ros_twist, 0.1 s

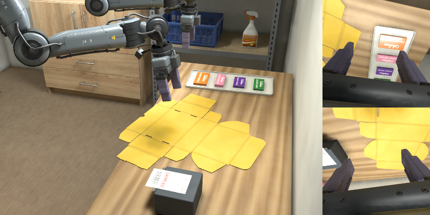R 520 -59 218, 24 -9 -97, 5 100 -8, 93. L 470 374 216, 0 0 -100, 0 100 0, 84. Base. Camera 806 -1051 784, -26 81 -52, 95 30 -2

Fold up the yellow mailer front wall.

right_twist: {linear: {x: -0.119, y: 0.042, z: -0.016}, angular: {x: 0.37, y: -0.80, z: -0.36}}
right_gripper: {position: 0.054}
left_twist: {linear: {x: -0.008, y: -0.002, z: 0.000}, angular: {x: -0.01, y: 0.03, z: 0.00}}
left_gripper: {position: 0.044}
cmd_vel: {linear: {x: 0.000, y: 0.000}, angular: {z: 0.00}}
